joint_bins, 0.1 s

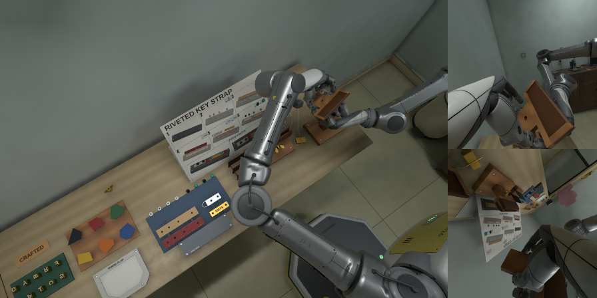R joints 76 60 -99 123 -49 -41 17, 613 -29 284, 95 23 21, -15 93 -33, 28, tips 14 20 134, 15 80 135, 7 49 68, -11 47 60. L joints 78 43 -53 86 133 -64 -23, 611 -30 317, -41 -38 -83, -15 92 -35, 43, tips 12 -8 133, 17 -88 135, 7 -47 80, -11 -44 71. Torso joints 681. Base. Camera 380 517 1135, 30 -20 -93, -56 -83 0

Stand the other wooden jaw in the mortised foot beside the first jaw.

128 128 128 128 128 128 128 31 128 128 128 128 128 128 128 128 128 128 128 128 131 126 131 118 129 120 126 97 128 128 128 128 128 128 128 128 128 128 128 128 128 128 128 128
